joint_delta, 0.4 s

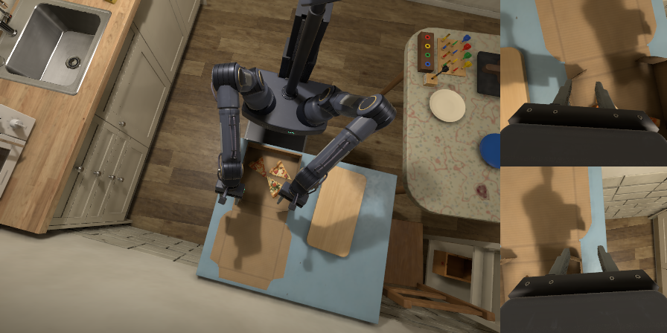R joints -22 33 -13 82 -23 45 21, 616 -154 952, 44 0 -90, 0 -100 0, 53. L joints -11 31 9 91 -35 40 20, 576 85 934, 44 -15 -89, -30 -95 1, 45. Torso joints 420. Base. Camera 647 -54 1969, -19 -5 -98, -24 97 0

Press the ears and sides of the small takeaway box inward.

R501549504455509505510500 L467576438363494578606509 B500500500
